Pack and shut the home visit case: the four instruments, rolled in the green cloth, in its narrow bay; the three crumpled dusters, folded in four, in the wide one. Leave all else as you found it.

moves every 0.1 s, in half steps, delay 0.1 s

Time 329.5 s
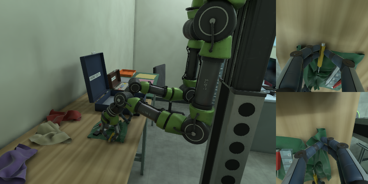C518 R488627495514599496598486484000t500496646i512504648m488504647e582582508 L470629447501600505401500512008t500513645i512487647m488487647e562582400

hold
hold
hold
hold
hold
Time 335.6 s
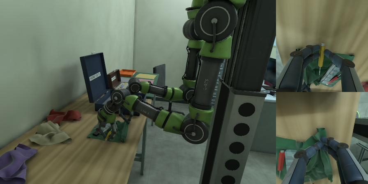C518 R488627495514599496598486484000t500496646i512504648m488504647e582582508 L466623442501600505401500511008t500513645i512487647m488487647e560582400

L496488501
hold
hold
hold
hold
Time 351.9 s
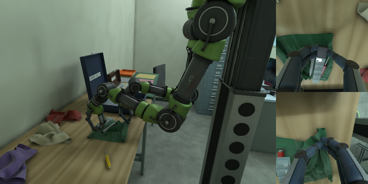C518 R488627495514599496598486484000t500496646i512504648m488504647e582582508 L448622460501600501405500532022t500521645i512483647m488481646e539578412

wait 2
Rt500524484i500480488m500482489
Rt500506494i500496495m500497496
Rt500490499i500510498m500510499
Rt500486500i500513499m500513500
Rt500484502i500514501m500514502
Rt500491501i500508501m500508501
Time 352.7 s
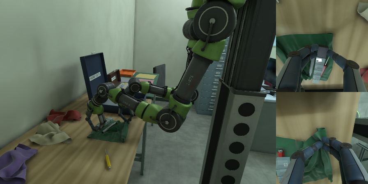C518 R488627495514599496598486484004t500490644i512510645m488510645e582582508 L448622460501600501405500532022t500521645i512483647m488481646e539578412

Rt500497501i500502501m500502501
Rt500501500
Ri500499500m500499500
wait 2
R502496499t500494500i500506500m500506500 L501498489503498501500
R502494499 L500498479503494501500
R502488499499500503500t500495500 L499496456500488500500
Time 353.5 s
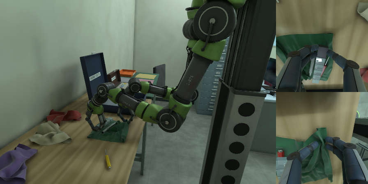C518 R488627495514599496598486484020t500481645i512518647m488518647e582582508 L448622460501600501405500532022t500521645i512483647m488481646e539578412

R502484499 L499494437500482500500
R500478500 L499494416500476500500
R500476500501500504500 L499494404500472500500
R497474499501502504500 L498494394500468500500
R495474497501502504500 L497494390500468500500
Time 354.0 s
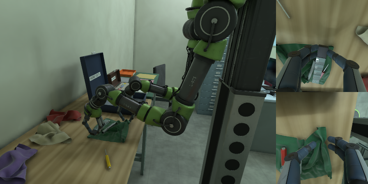C518 R488624495512599496598487484030t500476645i512523647m488523647e582582508 L447621448500600502402500520022t500521645i512483647m488481646e543580408

R484478497501506504500 L498496389500466500500
R473484496502508506500 L501498391498466501500
R458490494502514506500 L503504392498464501500
R447496492502518506500 L503508392498464501500
R436498491504522505500 L506512393500464500500
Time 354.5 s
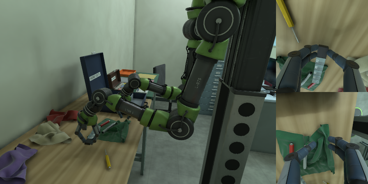C518 R484620495509600496597491479030t500476645i512523647m488523647e579582508 L447621425500600502400500496022t500521645i512483647m488481646e547581403

R434500490504522505500 L506512393500464500500
R431500488504522507500 L506514401500466500500
R431500488502522508500 L508516412498470501500
R431500488504522507500 L508522432497478499500
R432498490504522507500 L506524452497484499500
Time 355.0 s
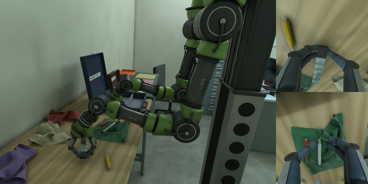C518 R470620493505600498593495465030t500476645i512523647m488523647e567581505 L447624405499600502404500472022t500521645i512483647m488481646e550581400

R436500491504522507500 L502526474
R445500492504520505500 L500524487
R458500494501514504500 L501520497
R471498495501510504500 L502512499
L503506501501500502500
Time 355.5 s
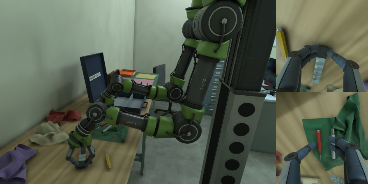C518 R458621491501600500587499451030t500476645i512523647m488523647e556578502 L448629398500600501406500465022t500521645i512483647m488481646e551581400

hold
hold
hold
R501504502 Lt500483494i500513495m500514495
R501508502 L503498501t500494499i500505499m500505499
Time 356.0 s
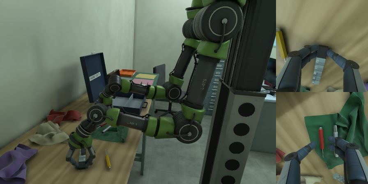C518 R456621490500600500586500449030t500476645i512523647m488523647e554578501 L448630398499600502406500465022t500521645i512483647m488481646e551581400

R500516500 Lt500501500i500499500m500499500
R500520500 L503496501t500502500i500498500m500498500
R500524500 L502488499t500503500i500497500m500497500
R498526501 L502480499t500503500i500496500m500496500
R498526501 L502468499t500507500i500490500m500493500
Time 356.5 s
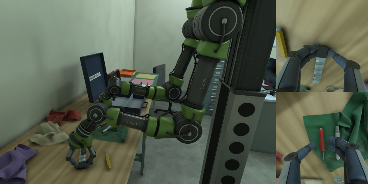C518 R455624490500600500586500449030t500476645i512523647m488523647e554578501 L448629398499600502406500465028t500525645i512481647m488478647e551581400

R500526500 L503462501t500504500i500492500
R500522500 L503462501t500502500
R500518500 L501468502
R500510500500502500500
L500488500
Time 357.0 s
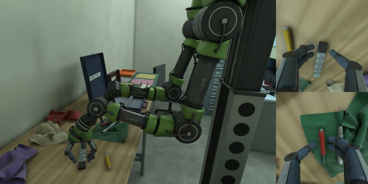C518 R455629490500600500586500449030t500476645i512523647m488523647e554578501 L448623398499600502406500465039t500529645i512472647m488472647e550581400

hold
hold
hold
Rt500504500i500496500m500495500 L504498507
Rt500505500i500495500 L505496515500504500500
Ri500495500m500495500 L507494529500508500500
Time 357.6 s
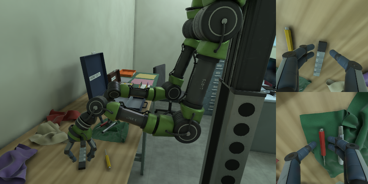C518 R454630490500600500586500449027t500478645i512522647m488521647e554578501 L448622399499600502406500465039t500529645i512472647m488472647e550581400

Rt500505500i500495500m500495500 L507492542500512500500
Rt500505500i500495500m500495500 L509490556500514500500
Rt500505500i500495500m500495500 L508488565500518500500
Rt500505500i500495500m500494500 L510486570500520500500
Rt500505500i500495500m500494500 L510484572500520500500
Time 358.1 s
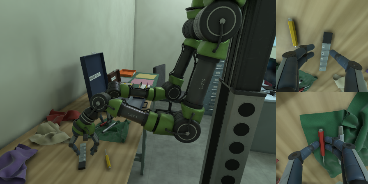C518 R455630490500600500586500449013t500485645i512515647m488514647e554578501 L449620408500600501403500474039t500529645i512472647m488472647e551581401

Rt500502499i500498499m500498499 L509484568500518500500
Rt500508497i500493497m500493497 L509488560500516500500
Rt500513494i500489495m500489495 L506490546502512499500
Rt500515494i500488496m500488496 L506494532502510499500
Rm500488496 L504496518
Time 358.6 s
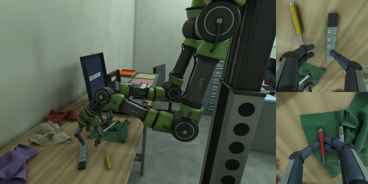C518 R454630490500600500586500449009t500486645i512513646m488512647e554578501 L451618421500600502401500486039t500529645i512472647m488472647e550581402

hold
hold
hold
R503496501 L503498503t500496500i500505500m500504500
R503492501 L503498510500504500500i500506500m500505500
R503484501 L506498519500508500500t500496500m500505500
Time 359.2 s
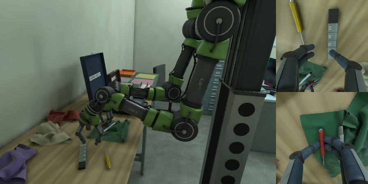C518 R455629490500600500586500449009t500487645i512513647m488512647e554578501 L451618422500600502401500487036t500527645i512474647m488473647e550581402

R501476502 L507498527501512502500t500499500i500502500m500502500
R494470506500498500500 L508498537501514502500t500494499i500504499m500504499
R486468509501494502500 L509498543503516501500t500499500i500502500m500502500
R469474514501490504500 L511498547502518499500t500494499i500505499m500505499
R455480518504486505500 L511500549502520499500t500501501i500499500m500500501
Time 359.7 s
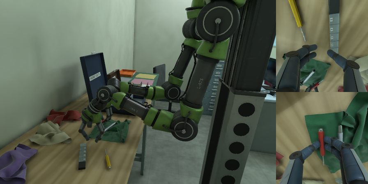C518 R453625491500600500587500450009t500487645i512513647m488512647e553577501 L452617428500600502400500496026t500522645i512479647m488478646e550581403

R438486524504482505500 L510500551502520499500m500499500
R427490529504478507500 L512502557502520499500
R420494532503476510500 L513502567502520499500
R418496532503474510500 L515502575502520499500
R424498531503476510500 L518504582503520501500
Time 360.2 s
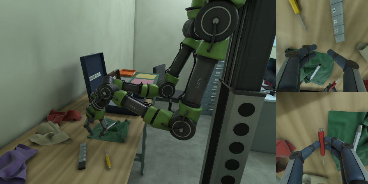C518 R438623497495600502593506464009t500487645i512513647m488512647e543574502 L454618442501600503401500512027t500523646i512478646m488478646e549581405

R429500529502478508500 L519504586503520501500
R445506524501482508500 L520506588502520499500
R457512518500488506500 L522506588502520499500
R473520513499492504500 L522506588502520499500
R483524507 L522506588502520499500
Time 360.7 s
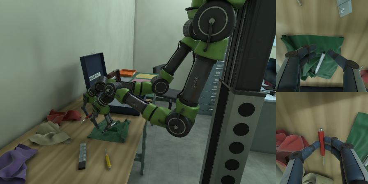C518 R427624501491600502596510475009t500487645i512513647m488512647e536570504 L457619457501600504403500524027t500523646i512478646m488478646e547580408

R494526506 L518504582502518499500
R497524503 L517506572502516499500
R499518503 L511502555503514501500
R498512501 L510502537
R500506500 L507500521
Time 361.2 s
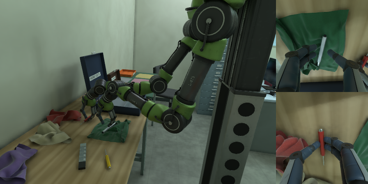C518 R425629503490599502597510477009t500487645i512513647m488512647e533569504 L460621473502600504407500536027t500523646i512478646m488478646e544579413

hold
R502500499
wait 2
Rt500507497i500494498m500494498 L502504499500502500500
Rt500500499i500499500m500499500 L503508501
R502498499t500498500i500502500m500502500 L504516505500504500500
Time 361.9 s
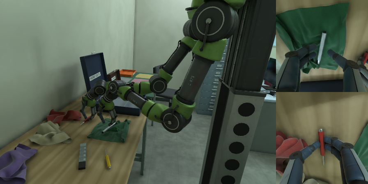C518 R424630503490599502597510477009t500487645i512513647m488512647e533569504 L461621474501600505407500537027t500523646i512478646m488478646e544579413

Rt500498500i500503500m500503500 L506520506498504501500
R503492501t500497500i500505500m500505500 L507524508498504501500
R504484501498500501500t500493500i500508500m500509500 L507526508498504501500
R505472503494500502500t500494500 L507526510498504501500
R505466503492498502500t500496500i500504500m500505500 L507524510498504501500
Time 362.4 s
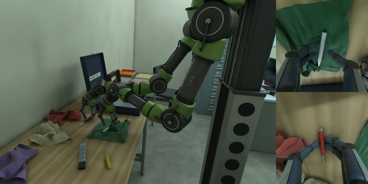C518 R425629503490599502597510477018t500482645i512517647m488517647e533569504 L461625475502600504408500539027t500523646i512478646m488478646e544579413

R505468503 L507520508500504500500
R503474501494500502500 L504516505500504500500
R503484501m500499500
hold
hold
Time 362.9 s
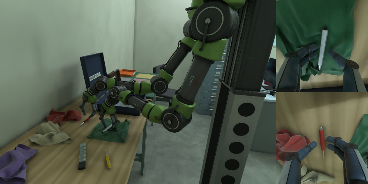C518 R425624503489599498597511476026t500478645i512521647m488522647e535570505 L462629477502600503409500542027t500523646i512478646m488478646e545579414

hold
hold
Lt500495500i500504500m500504500
Li500505500
Lt500494500m500504500
Lt500494500i500505500m500504500
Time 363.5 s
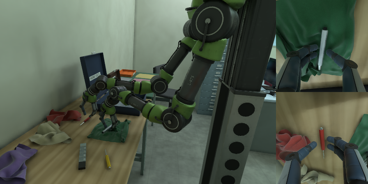C518 R425623503489599497597510476026t500478645i512521647m488521647e535570505 L462629477502600503409500542021t500519646i512481647m488481646e544579414

Lt500495500i500505500m500504500
Lt500494500i500505500m500504500
Lt500494500i500505500m500504500
Lt500499500i500505500m500504500
Lt500498499i500501499m500501500
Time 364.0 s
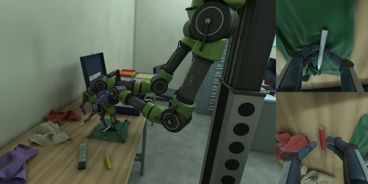C518 R425623503489599497597510476026t500478645i512521647m488521647e535570505 L462629477502600503409500542010t500513646i512486647m488485647e545579413

Lt500493497i500506498m500504499
L503500501t500487495i500509496m500508497
Lt500485494i500512496m500511496
Lt500486494
hold
Lm500510496
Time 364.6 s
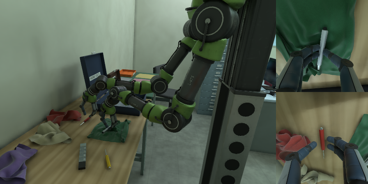C518 R425623503489599497597510476026t500478645i512521647m488521647e535570505 L462629477502600503409500542007t500511645i512487647m488486647e545579414

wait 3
R502496499 L501496497
R504494499 L501492497
R504492499 L501484497
R506488500 L501476497
R506486500 L500470494
R507482502 L498466488500498500500
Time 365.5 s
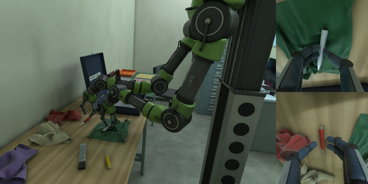C518 R425622503489599497597510476026t500478645i512521647m488521647e535570505 L462627477502600503409500542007t500511645i512487647m488486647e545579413

R507482502 L497468476500492500500
R509482501 L497474459500486500500
R511482501501500497500 L497482438498480501500
R513482502 L495488420498474501500
R518484503501500496500 L493494406498470501500
